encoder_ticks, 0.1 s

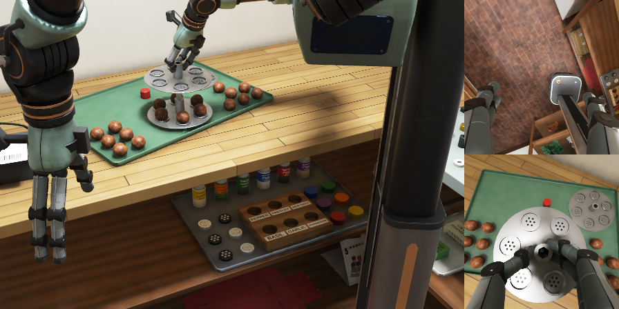R joints -18 52 118 25 -77 145, 427 -462 1020, 36 -29 -89, -52 -85 6, 15, tips 0 -16 144, 12 14 146, -12 17 146. L joints -33 138 119 116 -38 121, 419 366 1153, 0 0 -100, 0 -100 0, 126, tips 0 75 145, 12 -74 147, -12 -74 147. Torso joints 894. Base. Camera 143 951 1620, 8 -85 -52, -100 -9 -1
1844,2644,3392,2328,1174,3702,15,0,-16,144,12,14,146,-12,17,146,1669,3619,3404,3372,1610,3430,126,0,75,145,12,-74,147,-12,-74,147,894,0,0,2048

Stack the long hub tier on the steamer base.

1846,2623,3382,2313,1177,3689,0,0,1,137,12,2,141,-12,0,140,1670,3618,3404,3371,1610,3430,126,0,75,145,12,-74,147,-12,-74,147,894,0,0,2048
